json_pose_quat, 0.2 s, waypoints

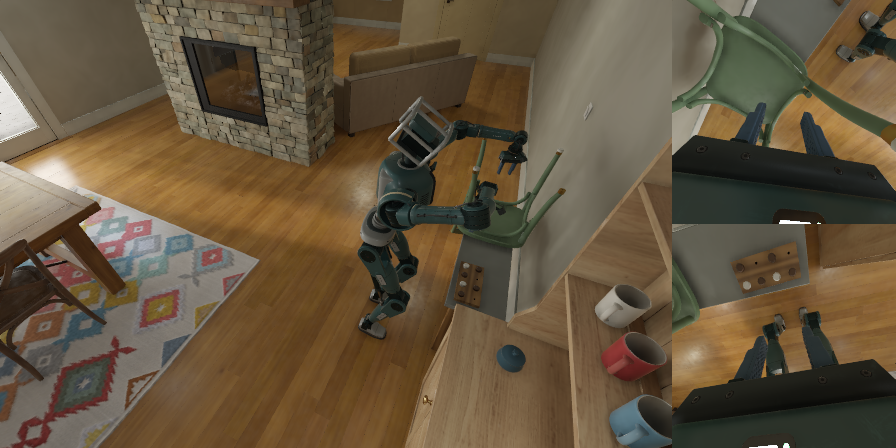R 367 -15 1041, -1 1 -100, -5 -100 0, 50. L 494 489 1052, -3 0 -100, -95 -32 3, 50. Base. Camera 177 -1212 2033, -28 67 -69, 93 38 0
{"right": {"position": [0.367, -0.015, 1.041], "rotation": [0.002, -1.000, 0.025, 0.005], "gripper": 0.050}, "left": {"position": [0.494, 0.489, 1.052], "rotation": [0.009, 0.812, -0.583, -0.012], "gripper": 0.050}, "base": [0.000, 0.000, 0.000]}

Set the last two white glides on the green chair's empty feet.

{"right": {"position": [0.376, -0.020, 0.993], "rotation": [0.006, -1.000, -0.027, -0.003]}, "left": {"position": [0.500, 0.443, 1.010], "rotation": [0.011, 0.891, -0.453, -0.011]}}
